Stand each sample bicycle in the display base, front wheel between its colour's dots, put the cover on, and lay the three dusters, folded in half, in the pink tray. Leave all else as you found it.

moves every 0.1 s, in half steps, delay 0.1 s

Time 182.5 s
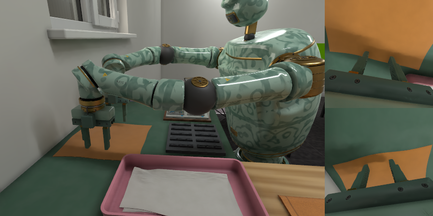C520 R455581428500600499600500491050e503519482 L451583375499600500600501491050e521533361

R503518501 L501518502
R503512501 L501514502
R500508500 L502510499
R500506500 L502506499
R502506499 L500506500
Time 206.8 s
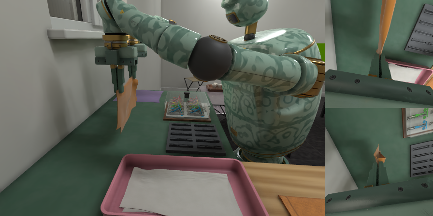C520 R471537439498600499600502492002e507490501 L467539387499600499600501491003e526509352

B500501534
B501501544
B501501553
B501501562
B500501569
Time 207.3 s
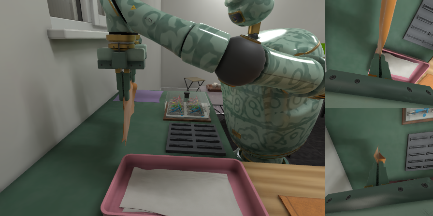C520 R473537415499600499600501507002e499490479 L478540363499600499600501507003e544509337

B500501574
B501501577
B501501578
B501501577
B501501575
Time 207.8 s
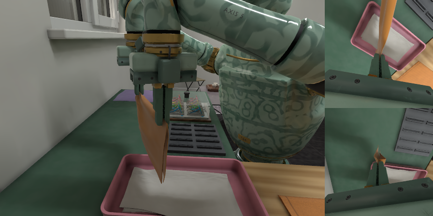C520 R488537374499600499594501535002e495490443 L507540325499600499594501535003e578509319

B500501571
B500501565
B501501558
B501501550
B500501540
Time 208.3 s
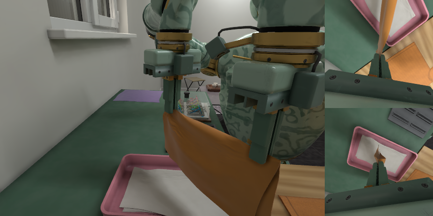C520 R510537343499600499582502557002e499490413 L540539301499600499582501557003e609509312

B500501528
B500500517
hold
hold
hold
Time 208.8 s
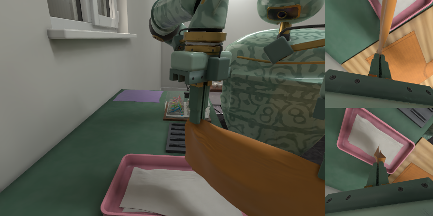C520 R518537335499600499578502563002e501490406 L551540295499600499578501563003e616509311

hold
hold
hold
hold
hold
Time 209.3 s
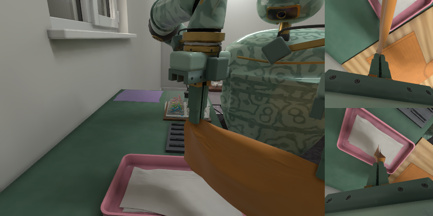C520 R518537335499600499578501563002e501490406 L551539295500600499578501562003e616509311

hold
hold
hold
hold
hold
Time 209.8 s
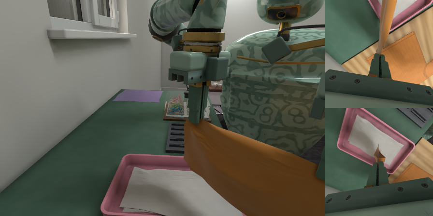C520 R518537335499600499578502563002e501490406 L551539295500600499578501563003e616509311

hold
R486500493496492502500 L497498504496492502500
R471504485493484503500 L493498503493484503500
R462506480491480504500 L491498504489480505500
R460506477490478507500 L489498505490478507500
R459504475488476508500 L487498506490478507500
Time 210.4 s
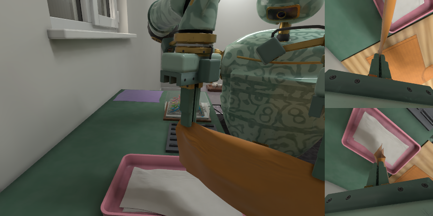C520 R511538332497600493570507571002e500492406 L549539296497600493570507571003e617509311

R461504474487476506500 L487500506489478505500
R461504474487476506500 L486500509489476505500
R461504474490476507500 L486500509487476506500
R463502473490478507500 L486502509487478506500
R463502473487478506500 L486502509490478507500
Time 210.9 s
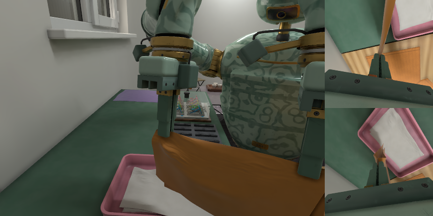C520 R501540324495598482551518584002e498495405 L545540297494598481552519583003e616508312

R463502473487476506500 L484502508490476507500
R465502472490476507500 L482502509489476505500
R466500470490478507500 L483502510489476505500
R466500470487478506500 L483502510487478506500
R467498472487476506500 L482504509487478506500
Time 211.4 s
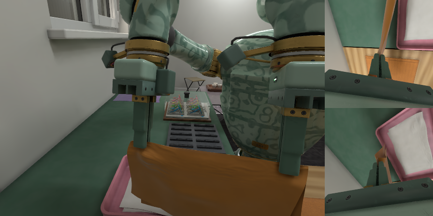C520 R491541316495595471531529590002e498499403 L540540300494595471532530590003e612506314

R467498473488476508500 L480506509489476505500
R474502473490478507500 L484508512489476505500
R477508475490480507500 L486514513489480505500
R485518487493488503500 L491522509495488503500
R490528498 L494530505498496501500
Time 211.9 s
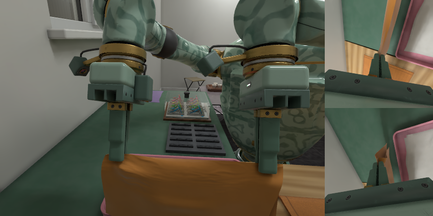C520 R484542308497592461511540591002e499504400 L535544302497592460512540591003e607505317

R496532506 L499534507e499528494
R500532513 L503534512
R501522521503500501500 L505526520504500498500
R503516530504500500500 L507516528505500497500
R503510534504502500500 L506510532506500499500
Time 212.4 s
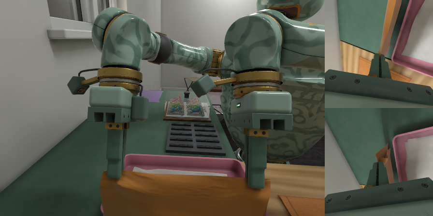C520 R483550311497592461510539591002e494507405 L534552306497592461511539592003e606510317

R504508536506502499500 L507510534506500499500
R504508536506500499500 L507510534505500497500
R504510536504500500500 L506512532505500497500
R501512535504502500500 L506514532
R503514534504502500500 L506516532504500498500
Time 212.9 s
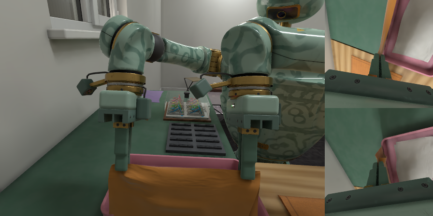C520 R484553320498593464510536593002e489506412 L535555314497594465511535593003e606509317

R502514532504500500500 L508518531505500497500
R502514532504500500500 L508518531
R502516532504502500500 L506518531504500498500
R502516532504502500500 L506518531505500497500
R502518532504500500500 L507518530506500499500
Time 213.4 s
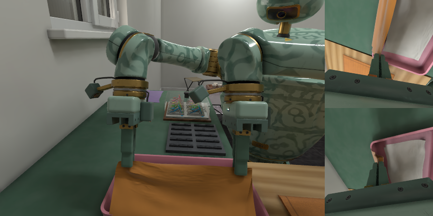C520 R485557328498595468511532594002e485507418 L536559322497595468511532594003e605511317

R502518532504500500500 L507518530
R502516532504502500500 L507518530504500498500
R502516532506502499500 L506520532505500497500
R502518532 L507520530505500497500
R501520530505502502500 L507520528505500497500
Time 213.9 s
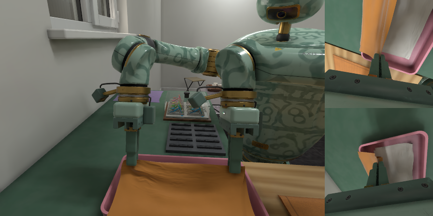C520 R486562336499596472510528595002e482509424 L537564330497596472511528595003e604512318

R501520530505500502500 L507520528505502497500
R502520528506500499500 L508522527505502497500
R501520526506502499500 L508522525505500497500
R501520526 L507522523505500497500
R499522527505502502500 L507524523505500497500e496522500
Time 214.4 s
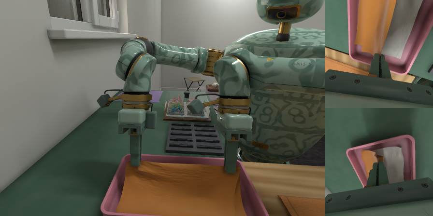C520 R486568342499597476511524596002e480510428 L537570337498597476511524596003e602515318

R501522526 L507524523505500497500
R502522523504500500500 L506522522504500498500
R500520522504500500500 L505520520504500498500
R499520521504502500500 L505522520504502498500
R500520520504502500500 L506522517505502497500
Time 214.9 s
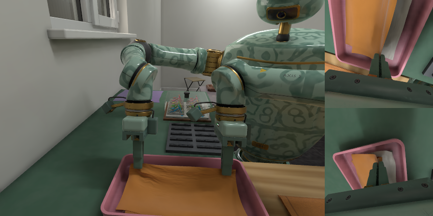C520 R487574348499598479510521597002e478513431 L538576343498598480511520597003e601520319

R501518517504502500500 L506522517
R501518515505500502500 L505520515504500498500
R500516513 L506518513504500500500
R499514512503502501500 L506516508
R498508510 L504508505504500498500
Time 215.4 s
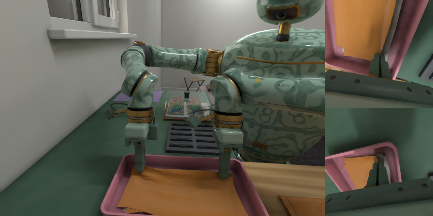C520 R487580351499598482510518598002e478514432 L538582346498599483511517598003e601524319

R498502505503502501500
L504500503
hold
R499500503500502500514 L503500501499500498513
hold
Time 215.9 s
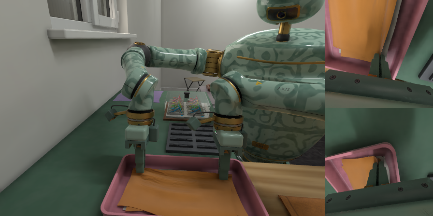C520 R487580352499599483511517598005e478515432 L538582347498599484511516598008e601524319

L503498501
hold
R501498502
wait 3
R501490502 L501490502
R501482502 L501482502
R503478501 L501478502
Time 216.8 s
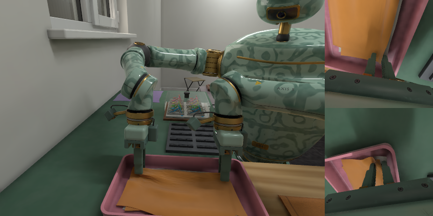C520 R487579352499599484511516598016e478514432 L539581347499599484512516598016e600523319

R502476499 L501476502
R502472499 L502468499
R500464500 L502462499
R503458501 L502458499
R505458502500500500507 L503456496502502499509
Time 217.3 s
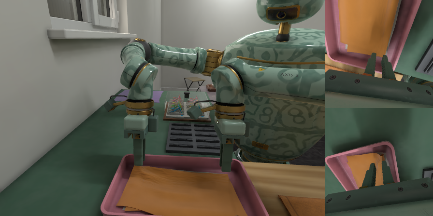C520 R487572352499599483511517598016e478510433 L539573346499599484512516598016e601516319

R511458504504506500500 L506456490506508499500e515486490
R517458508508514498512 L511456481508516498513
R525458510512522497500 L516456473512522497500
R532458511514526498510 L517454470514526496509
R534462511514528498500 L517458470514526498500
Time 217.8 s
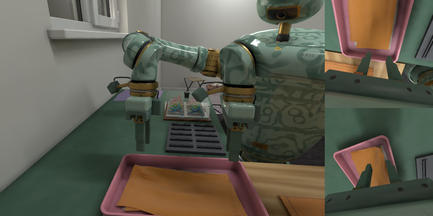C520 R491561354499600490523510597045e481502430 L541561341499600491525509596046e607513315

R532466511513524498505 L516464473513522498504
R522474509510518498500 L510474480508516498500
R517482508507512497500 L507480488505510497500
R509490505504506498500 L504490494
L502496499500502500500
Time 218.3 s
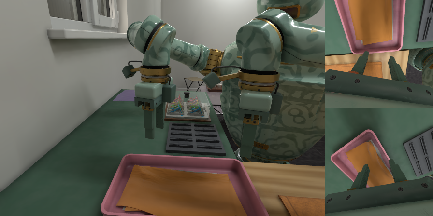C520 R497554356500600500540500592050e483498427 L544554335500600500540500592051e611512313

hold
hold
B500500499
B499499491
B498498477
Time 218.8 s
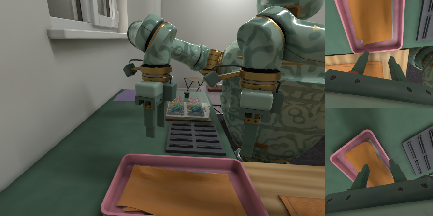C520 R497554357500600500541500591050e483498429 L544554336500600500541500591051e610512314

B498497461
B497496448
B496495438
B495495432
B495495431
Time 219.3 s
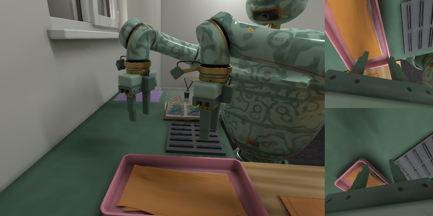C520 R481554387500600500558500581050e482498459 L523554357500600500559500581051e583512321

B495495434
B496495441
B497496452
B498497466
B499498482
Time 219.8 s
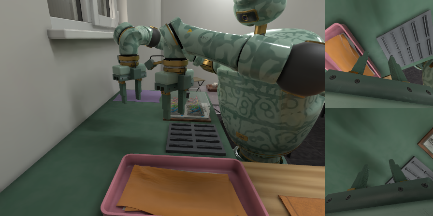C520 R472554419500600500573500568050e488498490 L507554381500600500574500568051e559512334

B499499490
B499498484
B499497469
B499495453
B498494441
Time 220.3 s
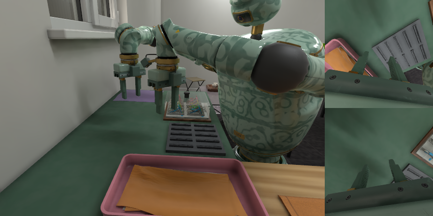C520 R470554435500600500579500561050e492498504 L500554394500600500580500560051e548512342

B498493433
B498493431
B498493432
B498494438
R502498499 B498495447
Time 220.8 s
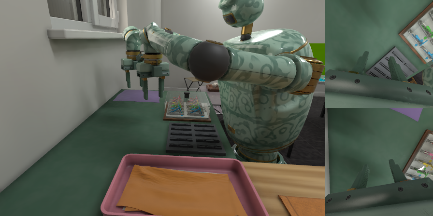C520 R470554477500600500592500539050e508498538 L489554429500600500592500539051e523512367

B499496460
B499497475
B500498489
B500499488
B500498475
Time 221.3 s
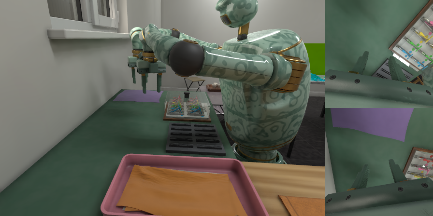C520 R473554492500600500595500530050e517498549 L488554443500600500595500530051e515512378

B500496458
B501494445
B501493436
B501492432
L502498499 B501492431
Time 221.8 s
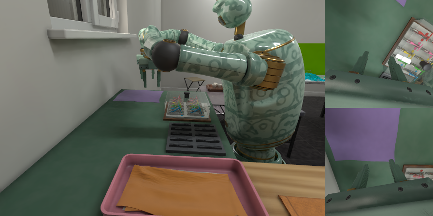C520 R482554525500600500600500510050e537498572 L487554474500600500600500509051e500512405

B501493435
B500494443
B500495455
B501497469
B501499485
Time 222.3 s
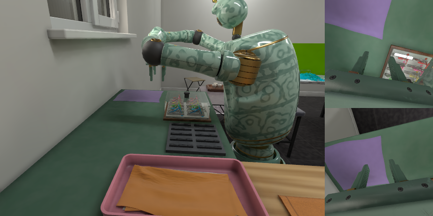C520 R498554553500600500600500491050e561498589 L493554502500600500599500490051e492512432

hold
hold
hold
hold
hold
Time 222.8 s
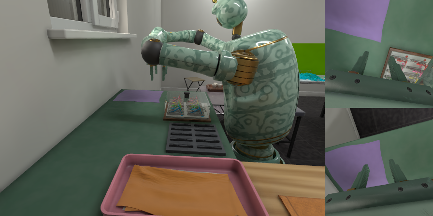C520 R498554554500600500599500490050e561498589 L492554503500600500599500489051e492512432

hold
R494502501 L494502501
R485506505 L485506505
R473510508 L474512510
R464512513 L464514513
R456516514 L454518515
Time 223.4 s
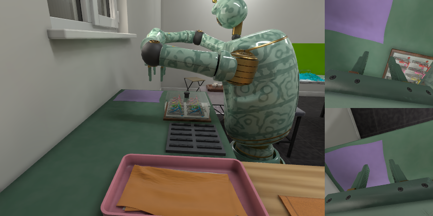C520 R494555555500600500600500490050e558500586 L488556504500600500599500489051e492514434

R450520517 L449522518
R449520518 L447522519
R449520518 L447522519501498502500
R448520516501498502500 L447520519
R448520516 L447522519
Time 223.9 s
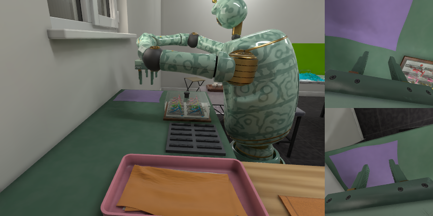C520 R480561560501600499600499490050e548504578 L474562508501600499600499490051e493520442

R454516515 L452518516
R462512514 L462514514
R473508508 L474510510504500503500
R482506504 L481506507
R492502502 L490502502501500502500
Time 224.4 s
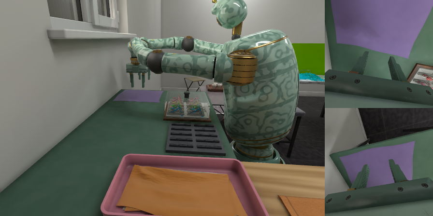C520 R469565563500600500600500491050e541509568 L463567512500600500600500490051e496523449

hold
hold
hold
R501508502 L500508500
R501520502500502500500 L498520501500502500500
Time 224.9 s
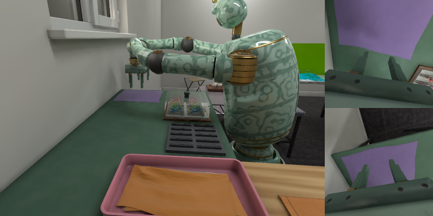C520 R468565563500600500600500491050e540510568 L462568512500600500600500490051e496523449

R503534501500504500500 L499532503
R504542503500504500500 L496540502501504502500
R504542503500504500500 L498542501
R504540503501504502500 L498540501499504503500
R503536501 L498536501
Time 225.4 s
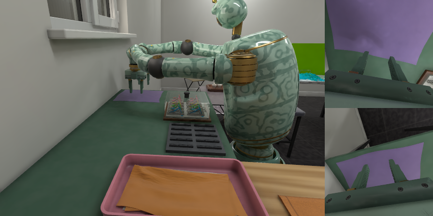C520 R468576564500600500599500487050e540515570 L462578512499600500599501488051e496530450

R503532501 L500532500
R502524499 L500526500
R502518499 L500518500
R501512502 L502512499
R500508500 L502510499
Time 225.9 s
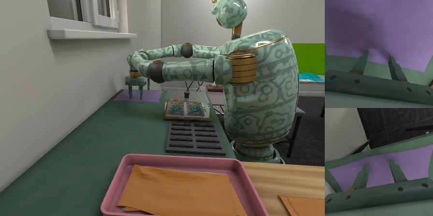C520 R469583564499600500599501487050e540519571 L461585512499600500599501487051e497533450

R502508499 L502508499
R502506499 L502506499
hold
R500502500
hold
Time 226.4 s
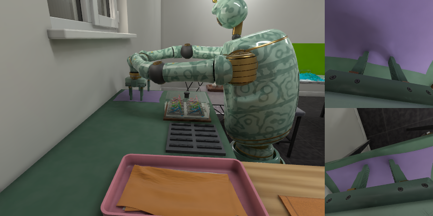C520 R469585564499600500599501487050e540520571 L461586512499600500599501487050e497534450

L500504500500500500500
hold
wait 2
R500504500500500500490 L500506500500500500497
R500504500500500500490
R500504500500500500490 L500506500501500502497
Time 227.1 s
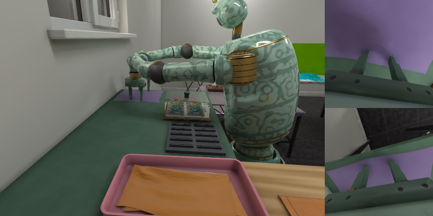C520 R469585564499600500599501487041e540520571 L462587512500600500599500487048e497534451

R500504500500500500490
R500504500500500500490 L498506501501500502497
R500504500500500500490
R500504500500500500490 L497506499501500502497
R500504500500500500490
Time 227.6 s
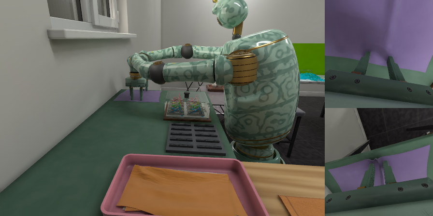C520 R469585564499600500599501487014e540520571 L462587512500600500599500487041e497534450

R498504501500500500493 L496506500499500503497
R498504501500500500494
L496506500501500502497
hold
L497506499501498502497
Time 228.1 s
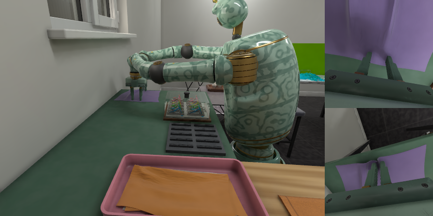C520 R469584564499600500599501486009e540520571 L462586512500600500599500487036e497534450

hold
L496506500498500501497
hold
L496506500501500502497
hold
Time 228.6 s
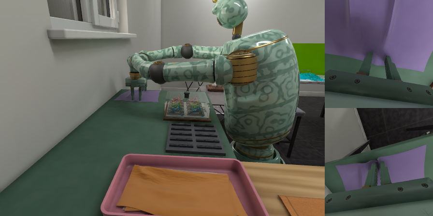C520 R469584564499600500599501486009e540520571 L462587512500600499599500487029e497534450

L497506499501500502497
hold
L497506499500500500497
hold
L497506499499500503497
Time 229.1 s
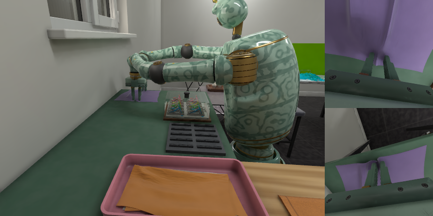C520 R469584564499600500599501486009e540520571 L462587512500600500599500487024e497534450

hold
L499506498500500500497
hold
L499506498500500500497
hold
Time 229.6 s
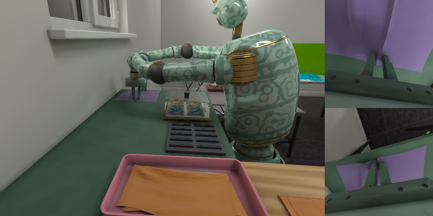C520 R469584564499600500599501486009e540520571 L462586512499600500599501487018e497534450

L499506498498500501497
hold
L499506498500500500497
hold
L499506498499500498497
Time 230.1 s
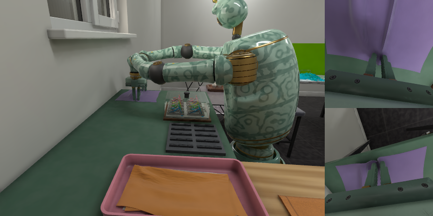C520 R469584564499600500599501486009e540520571 L462586512499600500599501487014e497534450

hold
L499506498498500501497
hold
hold
L499506498
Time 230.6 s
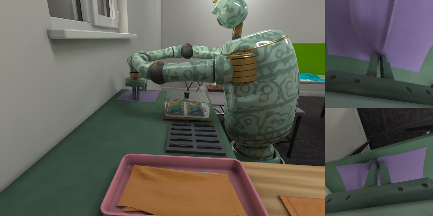C520 R469584564499600500599501486009e540520571 L462586512499600500599501487009e497534450

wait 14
R498502501 L499504498
R498500501 L499502498
hold
R501500502 L499502498500500500497
hold
hold
hold
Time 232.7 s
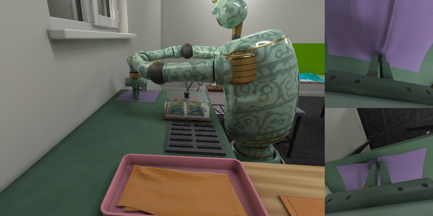C520 R469584564499600500599501487009e540520571 L461586512499600500599501487004e497534450

L502504499499500498497
R501500502500500500500
L502504499498500501500
hold
R500500500500500500500
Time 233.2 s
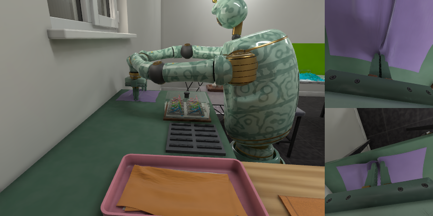C520 R469584564499600500599501487009e540520571 L461586512499600500599501487002e497534450

L502504499499500498507
hold
L502504499500500500500
hold
hold
